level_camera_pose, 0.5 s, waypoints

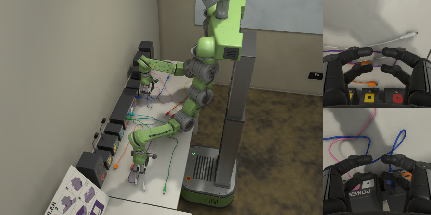R -148 1319 1520, 3 100 -2, -43 -1 -90, 14, tips 18 -15 131, 18 15 130, -18 15 131, -18 -15 131. L -161 1325 895, 0 100 0, -23 0 -97, 14, tips 19 15 130, 18 -15 130, -18 -16 130, -18 15 130. Base. Camera 2249, -3 70 72, 100 4 0
R463830630503600498457499410014t500500500i500500500m500500500r500500500 L460831474500600500477500403014t500500500i500500500m500500500r500500500 B500500500

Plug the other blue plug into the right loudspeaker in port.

R477830653501600498406500465014r500499500 Li500499500r500501500
